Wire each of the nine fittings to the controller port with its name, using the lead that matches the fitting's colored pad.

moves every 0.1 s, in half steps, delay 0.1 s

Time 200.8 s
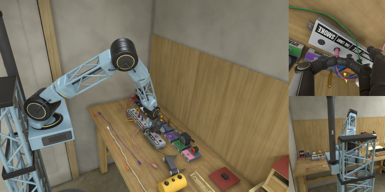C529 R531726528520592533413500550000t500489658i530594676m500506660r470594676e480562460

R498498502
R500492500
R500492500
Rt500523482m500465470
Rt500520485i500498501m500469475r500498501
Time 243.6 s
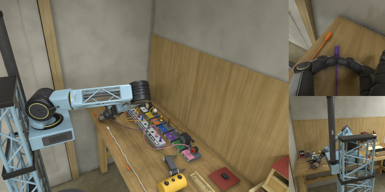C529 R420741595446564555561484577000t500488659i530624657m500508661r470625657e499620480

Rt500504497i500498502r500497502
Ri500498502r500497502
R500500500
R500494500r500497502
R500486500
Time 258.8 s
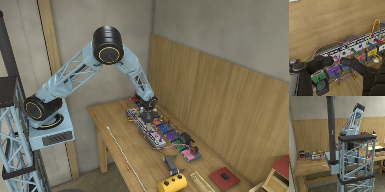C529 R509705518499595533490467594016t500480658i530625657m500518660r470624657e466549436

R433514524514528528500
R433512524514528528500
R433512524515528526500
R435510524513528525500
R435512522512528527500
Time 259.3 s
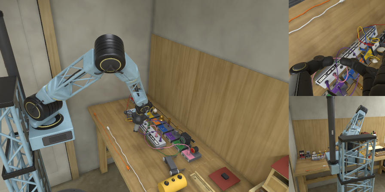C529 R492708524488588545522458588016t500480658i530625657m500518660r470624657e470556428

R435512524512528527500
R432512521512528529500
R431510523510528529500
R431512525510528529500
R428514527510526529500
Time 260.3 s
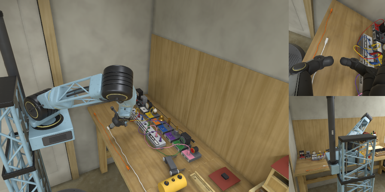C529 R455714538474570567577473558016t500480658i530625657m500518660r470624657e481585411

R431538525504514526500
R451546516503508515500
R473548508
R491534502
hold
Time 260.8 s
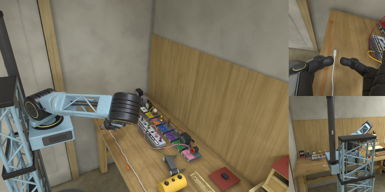C529 R442725542470563572585483550016t500480658i530625657m500518660r470624657e487605409

hold
hold
hold
R498526518500502502500
R495552532
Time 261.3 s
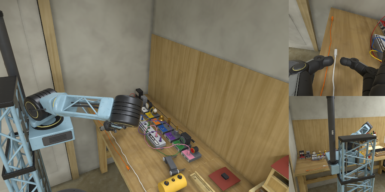C529 R442725542470563571585483550016t500480658i530625657m500518660r470624657e488607410

R494566536
R497560524500502500500
R497548512
R499536506
R502522502
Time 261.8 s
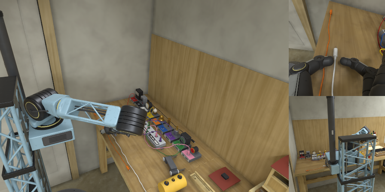C529 R441740549471563572586484549016t500480658i530625657m500518660r470624657e492623415

hold
hold
hold
Rt500500501m500499500
Rt500504501m500495500
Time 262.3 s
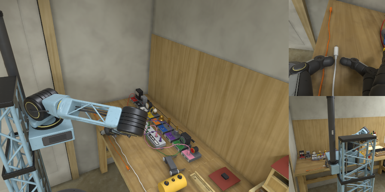C529 R441741549470563571586485549015t500481657i530625657m500518660r470624657e493622416

hold
R502506500t500504501m500495501
Rt500504500m500495500
Rt500504500m500495500
Rt500504500m500495500
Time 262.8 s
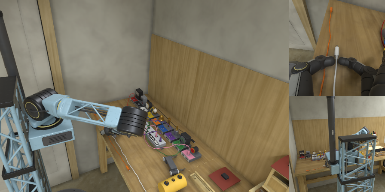C529 R440741548470563571586485549005t500484658i530625657m500512660r470624657e493623416

Rt500504500m500495500
Rt500504500m500495500
Rt500504500m500495500
Rt500505497i500499501m500492495r500499501
Rt500514491i500494505m500478483r500494505
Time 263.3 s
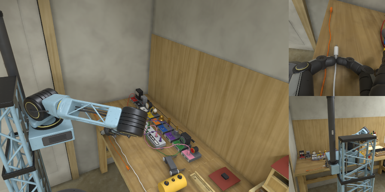C529 R440741548470563571586485549000t500486658i530625657m500507662r470624657e493623416

Rt500522484i500493506m500466470r500493506
Rt500525482i500492506m500463466r500492506
Ri500492506r500492506
R504498501i500492506m500465468r500492506
R504492501i500492505r500492506
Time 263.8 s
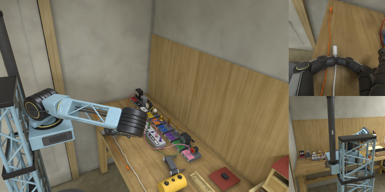C529 R441741548471563572586484549000t500488657i530615665m500506660r470618662e493623416

R502484502t500524483i500492505r500492506
R500478500500500500500i500492505m500464467r500492505
R500468500t500523484i500492505m500465469r500492505
R500458500t500520486i500492505m500468474r500492505
R500442500t500517488i500491504m500472478r500492505
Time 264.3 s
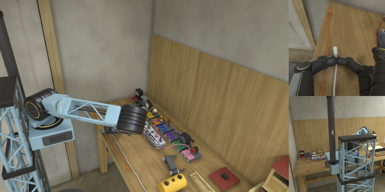C529 R441736549471564572586484549000t500489658i530602673m500506661r470606670e492616415

R498434500t500514491i500491504m500476483r500492504
R498452500t500512492m500479485r500492504
Ri500496502
Rt500514491i500499500m500477484r500496502
Rt500512492m500479485
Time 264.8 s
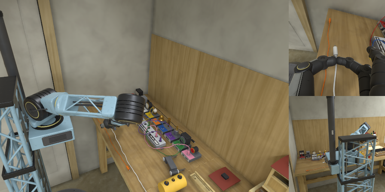C529 R441725549471564572586484549000t500488659i530592677m500506662r470596676e490607415

Ri500502499r500499500
R496488518
R489470547
R490458563499496496500
R503458558497490485500t500514491m500477483
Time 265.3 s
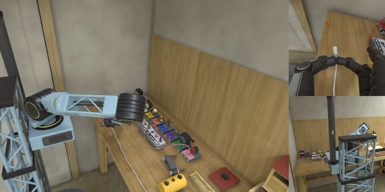C529 R440721554471563572586484549000t500488659i530594677m500506662r470594677e492603423

R520464539495486476500t500512492m500479485
R525470526497482470500
R527476518497480469500
R530478513497478467500
R533480508498478465500
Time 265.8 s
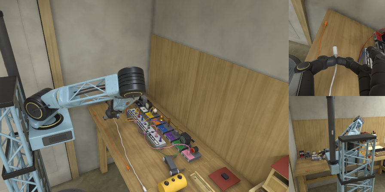C529 R445714563476572566572468561000t500488659i530594677m500506662r470594676e488580442

R534482506500480465500
R534484504499480467500t500514491m500477483
R534486504499478467500t500516489m500474480
R534486502499478467500r500499500
R535488500499478469500t500514491i500499500m500477483
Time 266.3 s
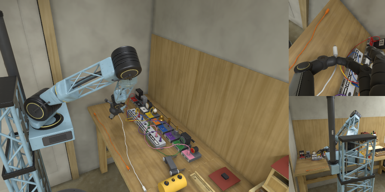C529 R454710564486577562546450573000t500488659i530594677m500506662r470594676e481565451

R533490497499476469500t500516489m500474480
R531490499499476469500t500518487i500501500m500470476r500501500
R531490499499476469500t500520485m500467473
R531490499499476469500t500522483m500465469
R531492497501474469500t500525481m500462465
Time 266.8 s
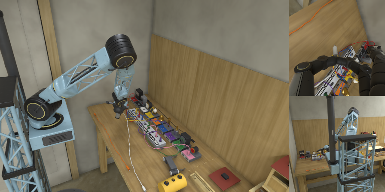C529 R462707563495580560515442580000t500488659i530595676m500506662r470594676e475556457

R530494496500474471500
R530492496498474471500
R530492496498474471500
R527492498498472471500m500462464
R530494496498472471500
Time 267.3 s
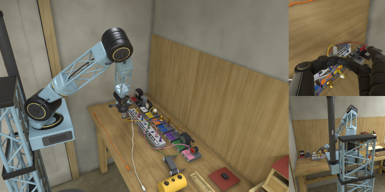C529 R470705563502581559481442579000t500489659i530595677m500506662r470594677e471551460

R530494495498472473500
R528494496498474473500e494492501
R528494496498474473500e494494501
R528496494498472473500e493492505
R530496495498470473500e492492506
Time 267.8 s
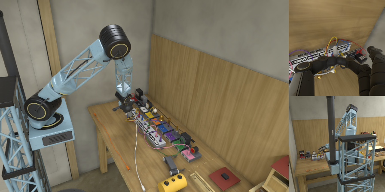C529 R477704562507580559449452571000t500489659i530595677m500506662r470594677e469549461

R530496495498472473500
R532498495498472473500
R532500493496472472500
R532502493496472474500
R534504493496472474500
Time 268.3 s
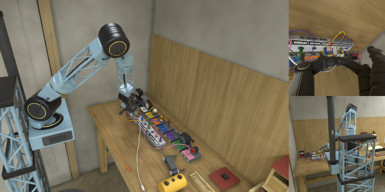C529 R485703560511580559423469556000t500489659i530595677m500506662r470594677e468548463

R541508493496472474500
R543510493496470474500
R546516494496472474500
R554524498494472474500
R556534505494478480500
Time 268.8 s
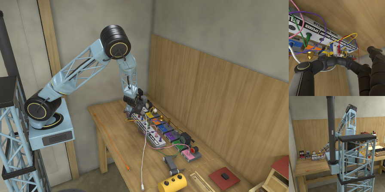C529 R496706558513579560407490534000t500489659i530595677m500506662r470594677e471551463

R555544511496488489500
R547546511
R536542512
R522530511
R511514505
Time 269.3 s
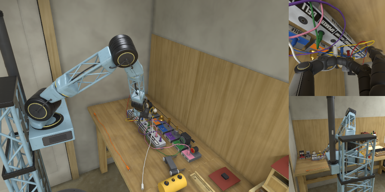C529 R508717561514580559404497526000t500489659i530595677m500506662r470594677e479562465

Rt500522483i500498501m500465469r500498501
Rt500519486i500494502m500468474r500494502
Rt500516489i500494502m500473480r500493503
Rt500513491m500477484r500495502
Ri500500499m500478484r500501500
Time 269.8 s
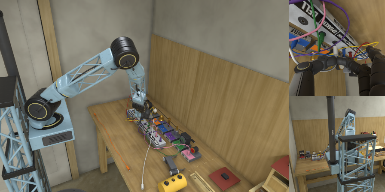C529 R509718561514580559404497527000t500489659i530589678m500506662r470589679e479562466

Rt500513491i500503499r500504498
Ri500504499r500505498
Ri500504499
R498498500
Rr500502499
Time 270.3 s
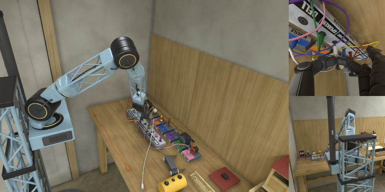C529 R509718561514580559404497527000t500488659i530593677m500506662r470593677e479562466

hold
Ri500501499
R502502502
R502504511
R502508517
R504514511
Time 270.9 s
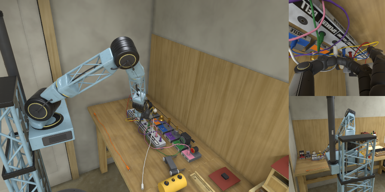C529 R509718563514580559404497527000t500488659i530594676m500506662r470594676e480563468

R504520501
R504518499
R503514505
R504512511
R502514511
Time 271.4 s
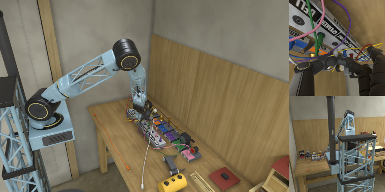C529 R510722564514580559404497527000t500488659i530594676m500506662r470594676e481566471

R503514503
R503512495
Rt500515489m500474481
R501508496t500518488m500471478
Rt500520486m500468474e507510489
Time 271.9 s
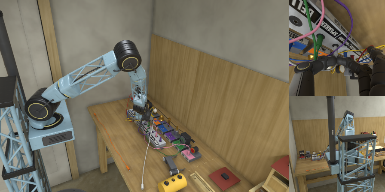C529 R510724565514580559404497527000t500489659i530594676m500506662r470594676e482567472

Rt500522484m500465470
Rt500524481m500463466
Rt500525480m500462464
hold
R502504500495500503500
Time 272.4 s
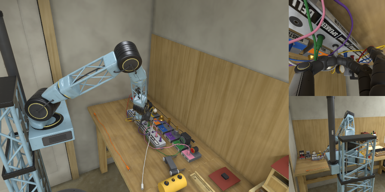C529 R510724565514580559404498527000t500489659i530594676m500506662r470594676e483568470

R502504500480500506500
R503502503467500509500
R503502505460500511500
R505504503465500510500
R504512499478500505500
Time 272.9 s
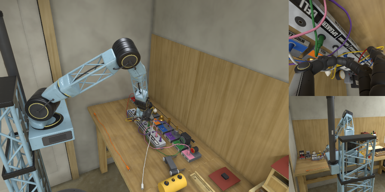C529 R511724565509591541404497527000t500489659i530594676m500506662r470594676e480565477

R500520500
R498528498
R498532498t500524481
hold
R500520502m500461466
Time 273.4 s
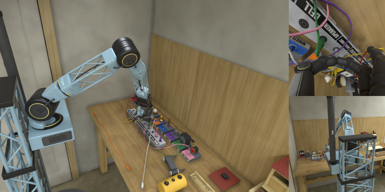C529 R511726564508593536404498527000t500489658i530594676m500507661r470594676e480566480

R500510500
R500500500
R500494502
R500492502
hold
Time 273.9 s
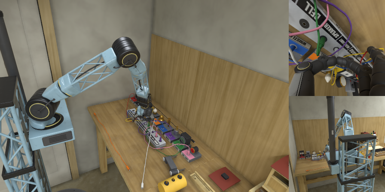C529 R511725565508593535404498527000t500489659i530594676m500506662r470594676e479565480

R500496500t500521484i500498501m500466471r500498501
Rt500522484i500499501m500465470
Rt500524481m500463466r500499500
Rt500525480i500501500m500462464r500501500
R500498500t500520484i500506497m500469471r500507497
R500500500t500506493i500517491m500488487r500519490
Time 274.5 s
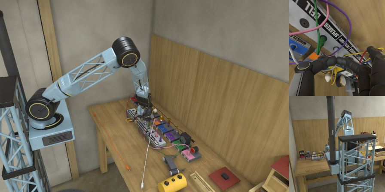C529 R511725565508593535404498527000t500489659i530595676m500506662r470595676e479565479

Rt500493499i500522487m500508496r500521488
Rt500490500i500520487m500512498r500523484
Rt500490500i500515488m500514499r500513490
R498498498i500510492m500508501
R497482493t500495500m500502501r500505496
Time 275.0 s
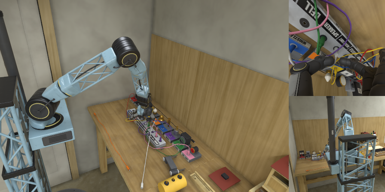C529 R511725565508593535404498527016t500480658i530622659m500519659r470619662e479565479

R497460487t500497500
R498434483r500505496
R498418483t500499500
R497406485t500501500
R497400487t500502500
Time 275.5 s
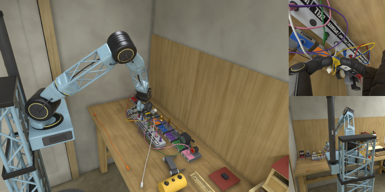C529 R510708561508593535404498527018t500477658i530624657m500518660r470623658e474555469

R499414467496500501500r500502498
R499442440492498500500
R501474416484498498500
R502498402478496497500
R501512398471494500500
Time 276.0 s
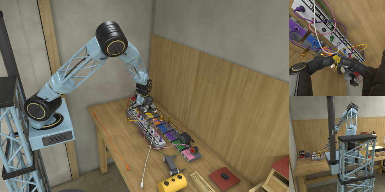C529 R510695545509596526403502526016t500479657i530624657m500518660r470623659e465544458

R503520396469494501500r500503497
R504522394467492501500
R501524396465490502500
R501522398462490504500e501500515
R503522398462490504500e506504518
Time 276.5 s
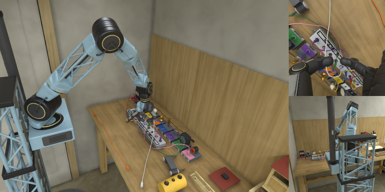C529 R510701518507600499402507517016t500479658i530624657m500518660r470622659e462542459

R503522398462490506500e510508521
R500522400462490506500e513514524
R502522402461490508500
R501522404461490510500
R501520404461492510500
